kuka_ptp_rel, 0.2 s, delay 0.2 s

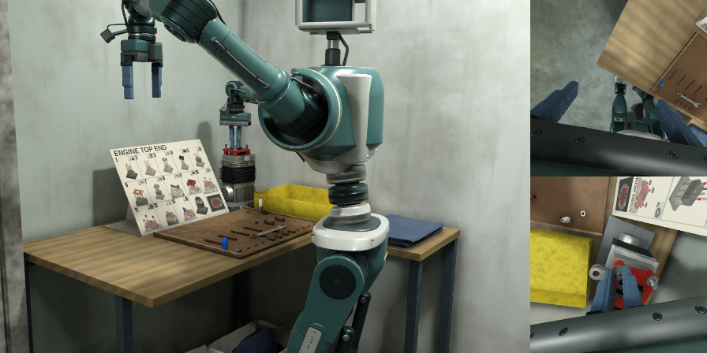R joints 80 56 -63 46 -108 99 -109, 525 -558 1068, 0 -1 -100, 99 11 0, 12. L joints 142 42 -118 94 126 -98 44, 430 231 1283, 0 0 -100, 0 -100 0, 110. Torso joints 480. Base. Camera -300 1401 1330, 33 -93 -18, -94 -34 2

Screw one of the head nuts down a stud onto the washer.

R: PTP_REL {A1 -0.50, A2 -0.14, A3 1.17, A4 0.06, A5 -0.77, A6 0.30, A7 23.42}
R: GRIP(0.0)
